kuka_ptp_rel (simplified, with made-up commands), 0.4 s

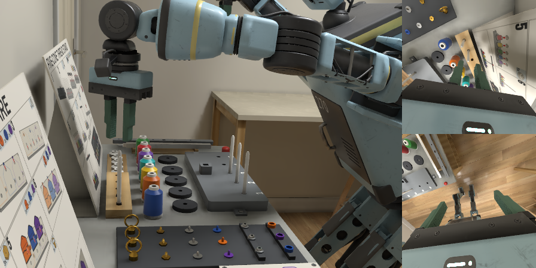R joints 160 35 -90 100 -52 105 -109, 406 -148 336, 0 0 -100, 0 -100 0, 110. L joints 136 36 -108 47 -74 93 -109, 652 401 146, 0 0 -100, 88 -48 0, 26. Torso joints 383. Base. Camera 573 1288 383, -8 -96 -25, -100 7 7

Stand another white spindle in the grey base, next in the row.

R: PTP_REL {A1 0.01, A2 0.05, A3 0.01, A4 0.05, A5 0.01, A6 0.00, A7 0.01}
L: PTP_REL {A1 -4.11, A2 1.77, A3 0.05, A4 3.30, A5 -1.04, A6 -4.58, A7 1.46}
